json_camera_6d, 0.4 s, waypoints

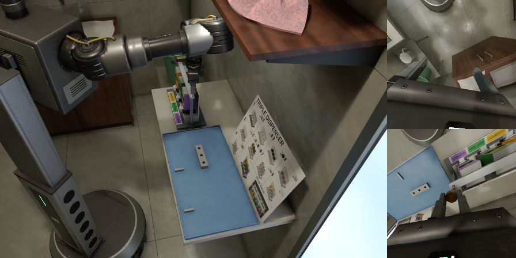R -1 -179 1363, -1 70 71, 1 -71 70, 26. L -599 -600 1514, -1 69 72, -88 -34 32, 110. Camera 1941, 1 -69 -72
{"right": {"position": [-0.001, -0.179, 1.363], "rotation": [-1.000, -0.012, 0.002, 0.009, -0.714, 0.700], "gripper": 0.026}, "left": {"position": [-0.599, -0.600, 1.514], "rotation": [-0.469, 0.632, -0.617, -0.883, -0.344, 0.318], "gripper": 0.110}}

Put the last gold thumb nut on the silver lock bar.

{"right": {"position": [-0.007, -0.173, 1.380], "rotation": [-1.000, 0.012, -0.028, -0.028, -0.714, 0.700], "gripper": 0.016}, "left": {"position": [-0.598, -0.600, 1.515], "rotation": [-0.466, 0.633, -0.618, -0.885, -0.342, 0.317], "gripper": 0.110}}
